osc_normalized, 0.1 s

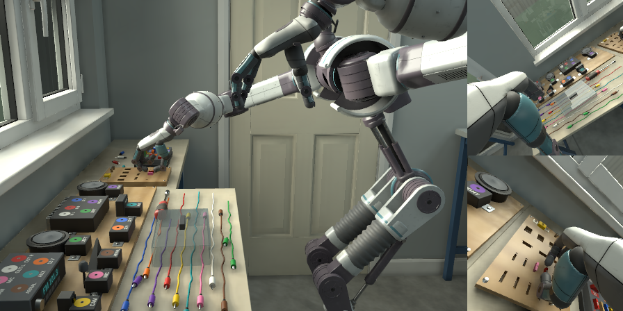R 748 -64 23, 5 -9 -100, 100 -3 5, 7, tips 24 39 134, 26 77 136, 8 54 93. L 362 582 369, 0 0 -100, -100 0 0, 119, tips 22 14 152, 30 -130 154, 6 -130 154. Base. Camera 445 1503 487, 0 -97 -25, -100 0 0

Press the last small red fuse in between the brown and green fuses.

[0.001, -0.003, -0.001, 0.000, 0.000, 0.000, 0.98, 0.000, 0.000, 0.000, 0.003, -0.012, 0.000, 0.000, 0.000, 0.000, 0.000, 0.000, 0.000, 0.000, 0.000, 0.000, -1.00, 0.000, 0.000, 0.000, 0.000, 0.000, 0.000, 0.000, 0.000, 0.000, 0.000, 0.000, 0.000]
